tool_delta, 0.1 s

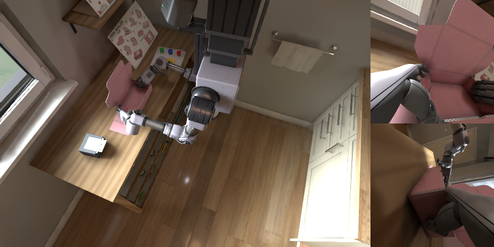R -335 1253 976, -66 75 8, -33 -19 -93, 10, tips 16 37 125, 22 62 124, 5 64 124, -12 66 121, -32 68 109. L -379 1226 761, 22 55 81, 97 -4 -23, 96, tips 16 29 113, 28 -126 110, 5 -125 113, -17 -119 114, -42 -113 95. Base. Camera 1286, -2 88 47, 100 2 0

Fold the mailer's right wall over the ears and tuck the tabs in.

R503503504500491501490t500510497i500501500m500500500r500501500l500499500 L497505502497500495500t499498500i500505503m500502501r500500500l500500500 B500500500
